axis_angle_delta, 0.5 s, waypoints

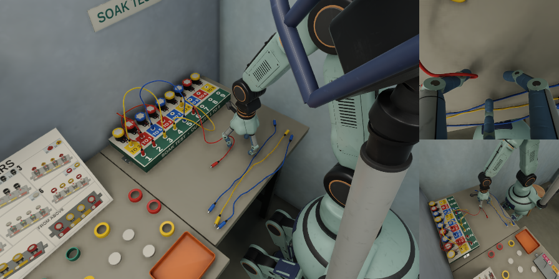R 324 -56 26, 2 -1 -100, -73 -68 -1, 68, tips 0 -44 147, 32 19 147, -39 22 147. Base. Camera -1 489 781, 43 -49 -76, -77 -64 -3

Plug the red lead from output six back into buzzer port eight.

position: 0.9 3.3 3.7; rotation: 0.82 -0.54 -0.17 0.1; gripper: 7.4; thumb: 0.0 0.0 0.0; index: 0.6 0.4 0.0; middle: 0.0 0.0 0.0
base: 0.0 0.0 0.0
